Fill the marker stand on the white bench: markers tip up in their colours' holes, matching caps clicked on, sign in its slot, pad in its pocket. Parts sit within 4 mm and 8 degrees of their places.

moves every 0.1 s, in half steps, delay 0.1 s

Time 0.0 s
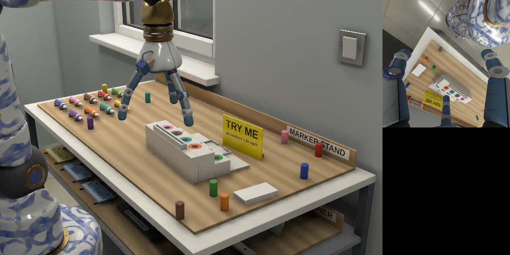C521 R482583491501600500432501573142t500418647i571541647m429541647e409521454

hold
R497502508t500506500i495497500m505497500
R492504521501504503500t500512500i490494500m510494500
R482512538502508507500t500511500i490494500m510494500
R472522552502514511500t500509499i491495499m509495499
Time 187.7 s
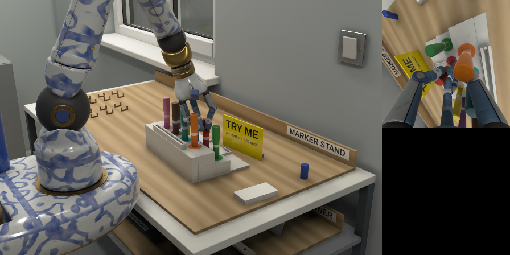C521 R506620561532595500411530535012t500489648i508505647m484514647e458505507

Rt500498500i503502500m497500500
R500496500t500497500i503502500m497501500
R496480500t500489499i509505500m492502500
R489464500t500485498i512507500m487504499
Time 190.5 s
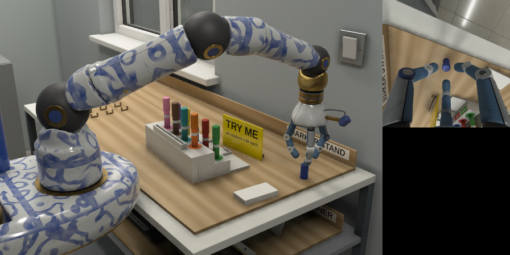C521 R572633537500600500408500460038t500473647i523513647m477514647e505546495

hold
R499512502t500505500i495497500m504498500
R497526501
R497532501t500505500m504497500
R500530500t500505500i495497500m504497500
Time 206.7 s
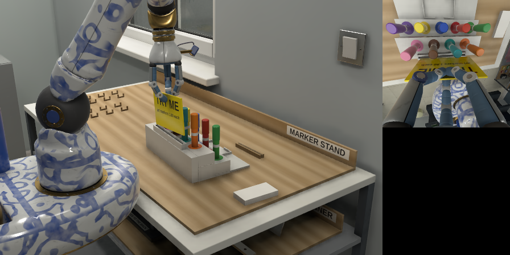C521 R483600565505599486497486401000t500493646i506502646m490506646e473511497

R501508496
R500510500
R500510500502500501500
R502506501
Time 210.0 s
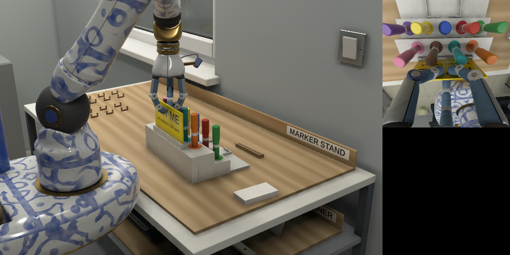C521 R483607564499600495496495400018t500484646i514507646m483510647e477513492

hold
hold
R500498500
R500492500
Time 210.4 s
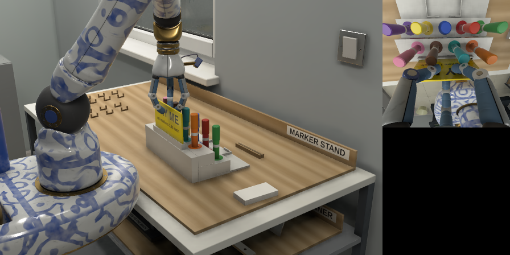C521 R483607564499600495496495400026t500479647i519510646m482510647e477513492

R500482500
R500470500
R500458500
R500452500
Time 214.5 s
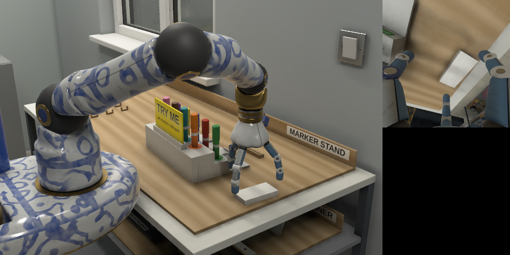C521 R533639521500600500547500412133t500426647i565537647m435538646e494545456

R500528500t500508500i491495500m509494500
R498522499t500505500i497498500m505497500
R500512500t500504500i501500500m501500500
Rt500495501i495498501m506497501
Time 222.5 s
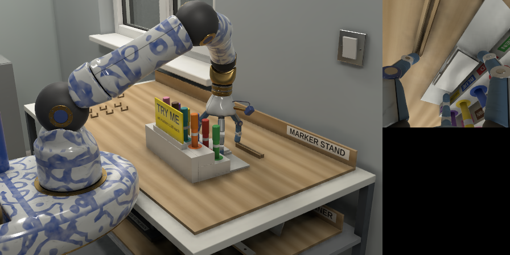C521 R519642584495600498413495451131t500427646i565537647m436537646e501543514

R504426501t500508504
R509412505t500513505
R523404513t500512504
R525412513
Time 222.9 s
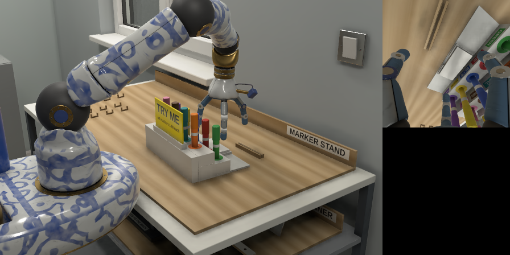C521 R521628585496600499413496451136t500420645i565537647m436537646e498537513

R512428509
R503450503
R500472500
R502488501
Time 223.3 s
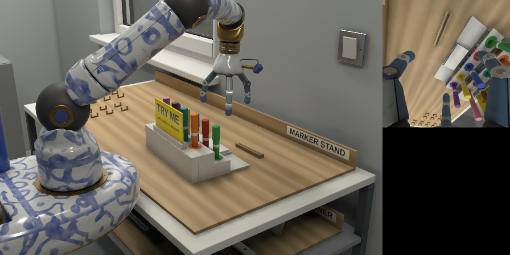C521 R524612587495600499413495451133t500426646i565537647m436537646e495533513

hold
R500498500
hold
hold
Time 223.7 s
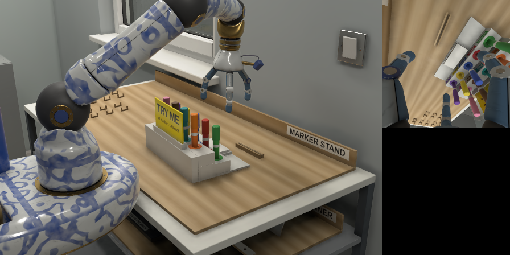C521 R524610587495600499413495451133t500426646i565537647m436537646e495533513

hold
hold
hold
hold
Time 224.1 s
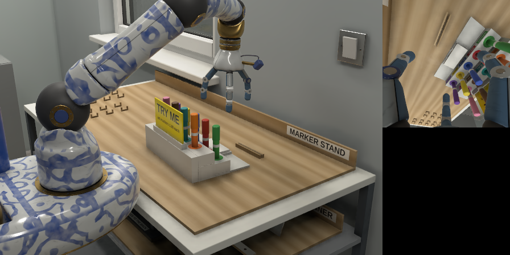C521 R524610587495600499413495451133t500426646i565537647m436537646e495533513

hold
hold
hold
hold
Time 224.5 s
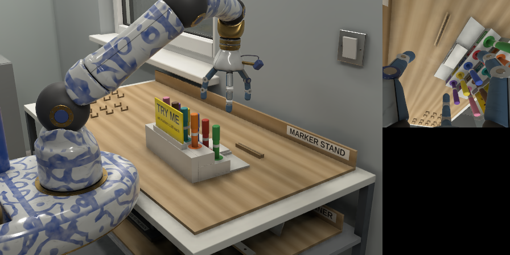C521 R524610587495600499413495451133t500426646i565537647m436537646e495533513

done
